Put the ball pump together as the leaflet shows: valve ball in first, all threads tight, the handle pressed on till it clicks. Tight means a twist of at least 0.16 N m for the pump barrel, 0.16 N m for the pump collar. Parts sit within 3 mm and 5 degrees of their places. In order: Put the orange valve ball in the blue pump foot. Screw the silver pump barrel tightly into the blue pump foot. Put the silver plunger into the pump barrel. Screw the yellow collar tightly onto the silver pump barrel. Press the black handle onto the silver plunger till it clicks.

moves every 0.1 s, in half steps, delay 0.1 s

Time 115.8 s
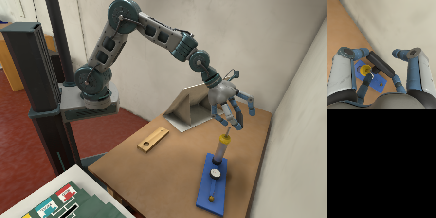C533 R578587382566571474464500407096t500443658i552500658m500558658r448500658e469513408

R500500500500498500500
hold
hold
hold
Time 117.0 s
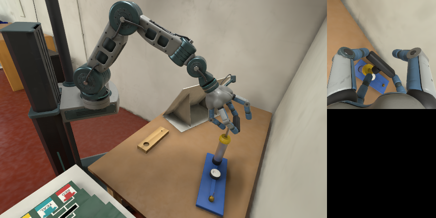C533 R577593383566570475464500407096t500443658i552500658m500558658r448500658e470514408

R483498506
R483500506
R484506508
R487510506
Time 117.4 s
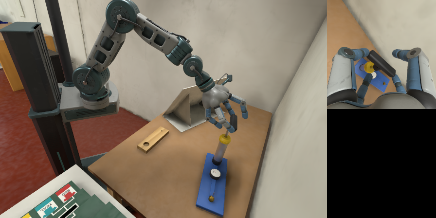C533 R573593384566570475464500407094t500444658i552500658m500557658r448500658e467512408

R495514504
R500516500t500505499i498500499m500493499r502500499
hold
hold
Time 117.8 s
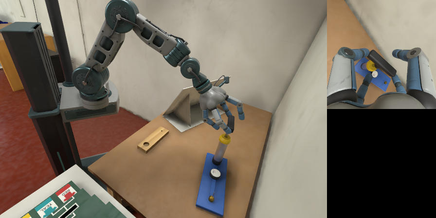C533 R572596385566570475464500407094t500444658i551500657m500557658r449500657e467513408

hold
R500500500t500506500i497500500m500488499r503500500
Rt500512499i490500499m500480497r510500499
R500502500t500518497i481500496m500471494r519500496
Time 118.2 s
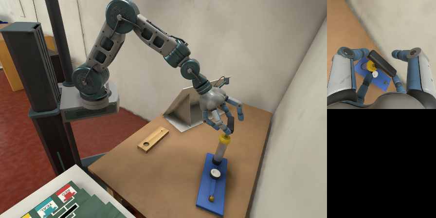C533 R572596385566570475464500407095t500444657i549500657m500558658r451500657e468513408

R500506500t500519497i483500496m500471494r517500496
R500508500t500516497i493500498m500475495r507500498
R500508500t500512498i505500501m500480497r495500501
R498508501t500509499i511500503m500485498r489500503
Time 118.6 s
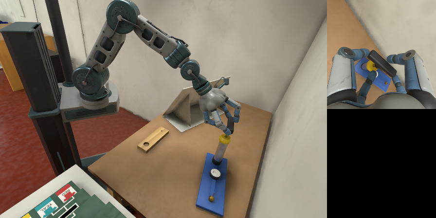C533 R572597385567570475464500407094t500445657i532500653m500558658r468500653e468513408

R499510498t500507500i512500503m500488499r488500503
R499510498t500505500i510500502m500490499r489500502
Ri507500501
Rt500508500i501500500m500486499r499500500
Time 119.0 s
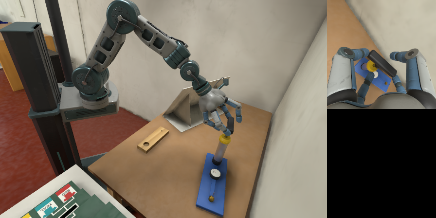C533 R572597385567570475464500407095t500444657i544500656m500558658r456500656e468513408

R500508500t500512499i494500499m500481498r507500499
Rt500515498i489500498m500477497r512500498
hold
Rt500510499i497500499m500483498r503500499
